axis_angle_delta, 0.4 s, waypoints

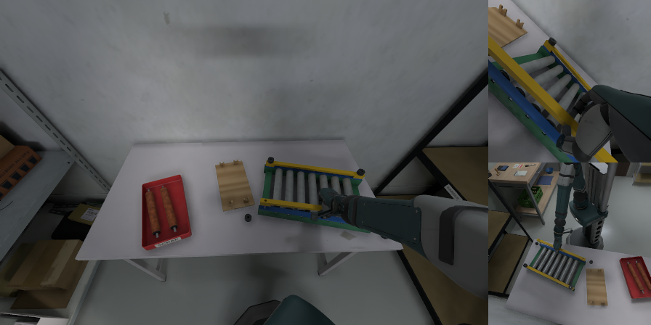R 419 284 108, 2 -5 -100, 76 65 -1, 5, tips 18 32 107, 18 60 108, 6 45 63. Base. Head 48 49. Camera -8 231 742, 44 49 -75, 74 -67 0

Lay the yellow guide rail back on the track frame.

position: 0.1 0.0 -0.9; rotation: 0.70 -0.72 -0.04 0.7; gripper: 0.0; thumb: 0.1 2.1 -1.3; index: 0.4 -2.0 -1.3; middle: 0.0 0.0 0.0
base: 0.0 0.0 0.0
